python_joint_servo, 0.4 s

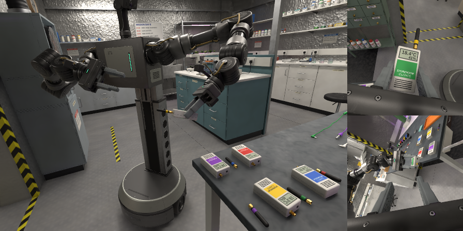R joints 68 -11 -50 76 -60 4 105, 453 284 1135, -25 93 -27, 69 -2 -72, 48. L joints 42 110 -69 115 -10 27 54, 403 517 1021, 62 -52 -59, -76 -60 -26, 44. Torso joints 734. Camera 897 736 1223, -82 -45 -35, -45 89 -7
right.servo_j([1.195, -0.198, -0.868, 1.326, -1.049, 0.069, 1.839])
right.gripper.move(0.048)
left.servo_j([0.737, 1.925, -1.209, 2.008, -0.183, 0.476, 0.941])
left.gripper.move(0.044)
torso.move(0.734)

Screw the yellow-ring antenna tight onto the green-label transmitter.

right.servo_j([1.209, -0.194, -0.859, 1.323, -1.062, 0.084, 1.845])
right.gripper.move(0.051)
left.servo_j([0.784, 1.994, -1.359, 2.011, -0.069, 0.328, 1.157])
left.gripper.move(0.034)
